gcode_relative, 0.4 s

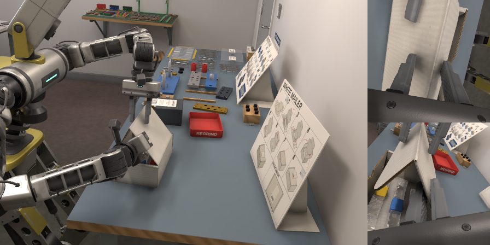R 449 -114 141, 12 98 -16, 78 0 62, 8. L 421 -47 175, 1 -25 -97, -100 3 -2, 36. Base. Camera 682 -1093 677, -10 90 -43, 99 15 7

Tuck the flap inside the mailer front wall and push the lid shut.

T1 G91 G1 X-14.9 Y0.7 Z-17.4 A-0.5 B-15.1 C0.1 S5.1
T2 G91 G1 X-21.0 Y1.1 Z-25.3 A-0.6 B-15.4 C0.2 S24.1
